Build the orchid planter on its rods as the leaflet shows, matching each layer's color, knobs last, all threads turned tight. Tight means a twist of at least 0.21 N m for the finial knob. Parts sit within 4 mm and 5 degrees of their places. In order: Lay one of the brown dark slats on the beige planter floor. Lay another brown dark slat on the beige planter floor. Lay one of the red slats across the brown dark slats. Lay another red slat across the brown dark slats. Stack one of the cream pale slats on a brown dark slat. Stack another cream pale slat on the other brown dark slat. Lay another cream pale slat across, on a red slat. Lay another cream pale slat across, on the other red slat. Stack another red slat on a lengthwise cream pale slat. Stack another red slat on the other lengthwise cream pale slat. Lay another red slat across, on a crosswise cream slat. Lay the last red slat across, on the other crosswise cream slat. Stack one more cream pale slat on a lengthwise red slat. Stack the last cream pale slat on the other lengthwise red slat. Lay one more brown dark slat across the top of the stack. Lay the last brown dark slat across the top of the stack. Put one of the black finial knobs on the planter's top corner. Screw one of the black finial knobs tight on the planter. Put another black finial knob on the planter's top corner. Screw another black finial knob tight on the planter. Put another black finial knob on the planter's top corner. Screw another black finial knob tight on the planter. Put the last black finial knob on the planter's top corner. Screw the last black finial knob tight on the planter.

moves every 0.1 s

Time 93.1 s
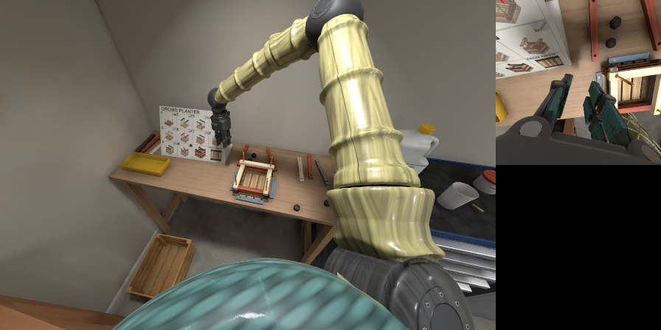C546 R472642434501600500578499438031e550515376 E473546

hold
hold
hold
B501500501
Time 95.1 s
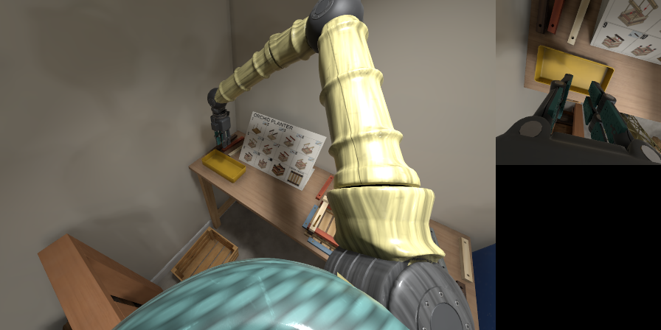C546 R471642434500600500579500439031e550515376 E473546

hold
R498501500
hold
hold
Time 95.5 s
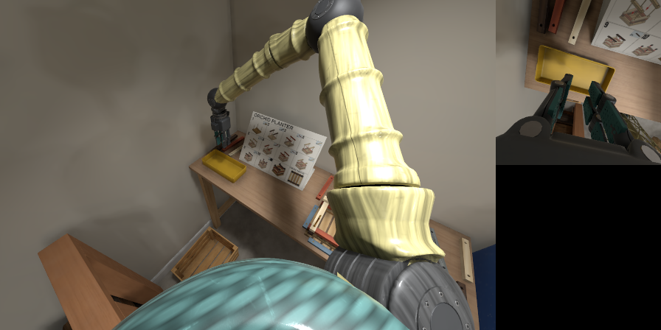C546 R471642434500600500579500439031e550515376 E473546

hold
hold
R499503503 B500500500
R500506507500501500500
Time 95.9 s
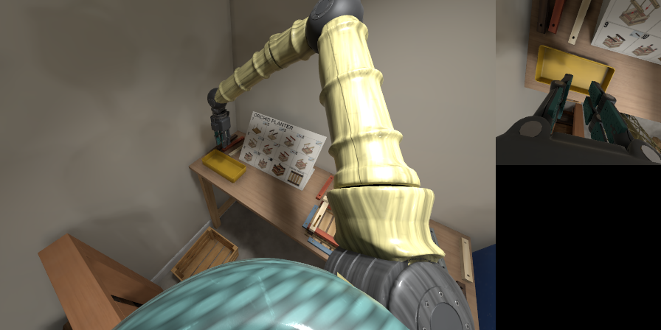C546 R471642434500600500579500439031e550515376 E473546

R499513515499502499500
R499520522499503499500
R498527530499504498500
R500533536499505498500
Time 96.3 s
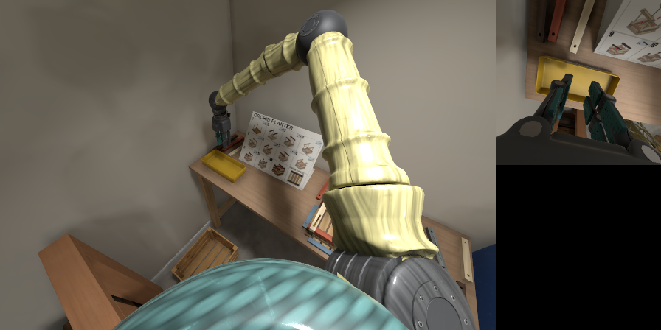C546 R471649442501600498577498436031e545525381 E473546

R504538540499505498500e480544514
R509541540499504499500e484547513
R515540537500503500500e490544511
R519538532
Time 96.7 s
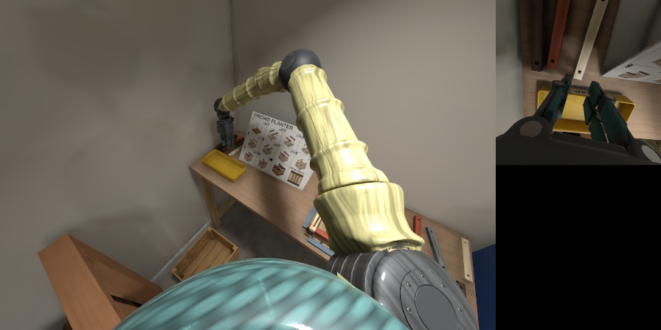C546 R475668460504600495572494431031e539545386 E473546

R519531524
R517524517
R512514512
R507508506
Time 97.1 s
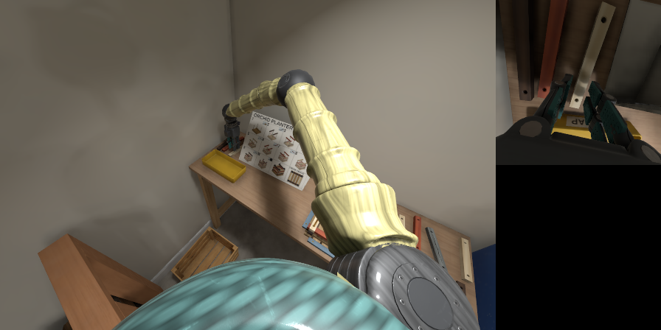C546 R483679469503600495572494431031e539557388 E473546

R503504502
hold
R500499500
hold
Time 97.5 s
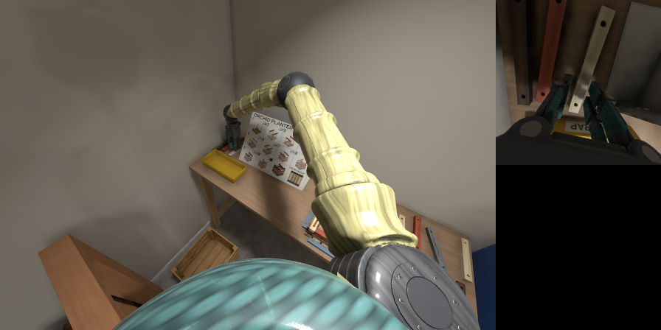C546 R484680470503600496572495431031e539558388 E473546

hold
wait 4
R500500499
R502502499
R503504499
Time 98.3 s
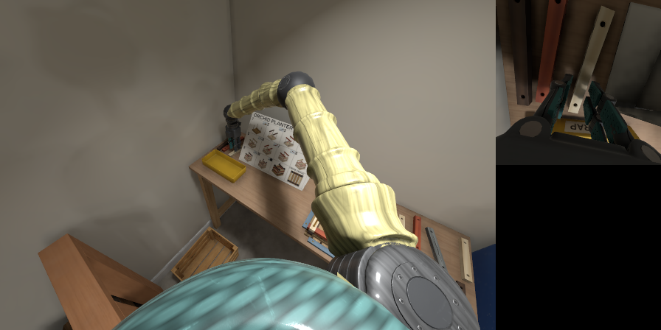C546 R484681470503600496572495431031e540558389 E473546

R503505499
R501505499
R500505500
R500505500
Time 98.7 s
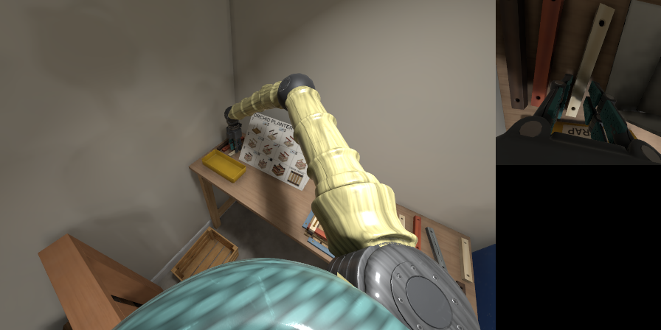C546 R485683469503600496572495431031e540560389 E473546

R500505499
R500505499
R499505500
R499505500
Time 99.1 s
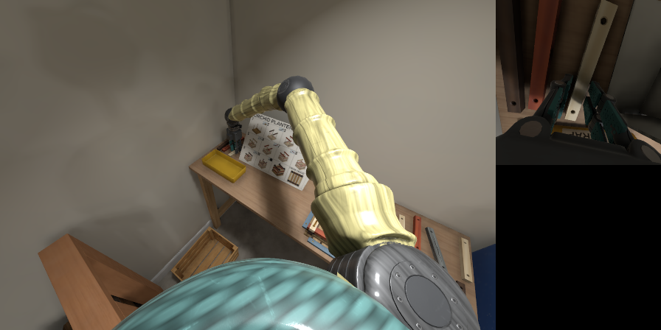C546 R485685469504600496572495431031e539562389 E473546

R500504499
hold
R500499500
R499499500
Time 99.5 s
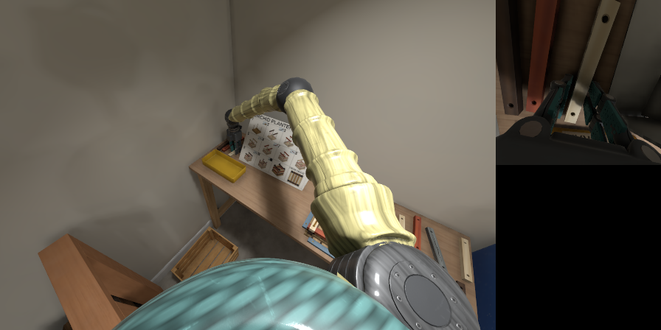C546 R485687469503600496572495430031e539563389 E473546

hold
hold
R500499500500500500469
hold
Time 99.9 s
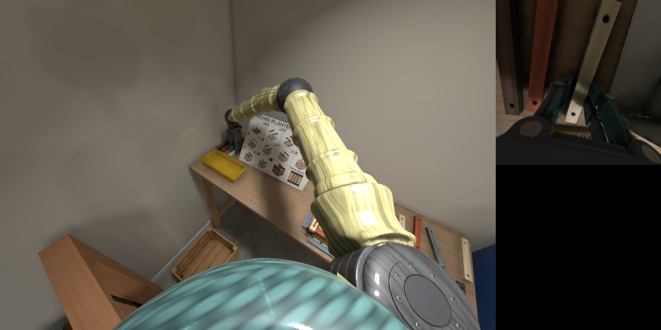C546 R485687469503600496572495431029e539563389 E473546

hold
hold
hold
R500496499
R500491499
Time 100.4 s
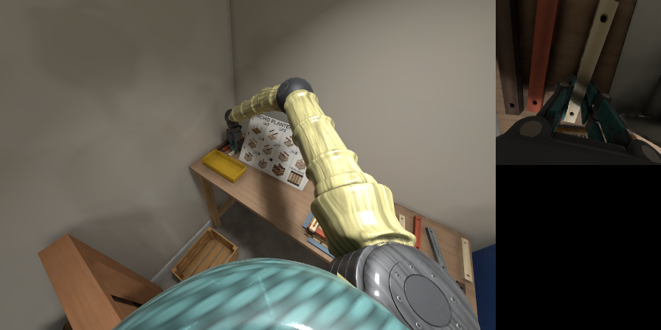C546 R485686469503600496572495431021e540562389 E473546

R497482500e498487499
R492472501
R485463494
R478459481501500500500
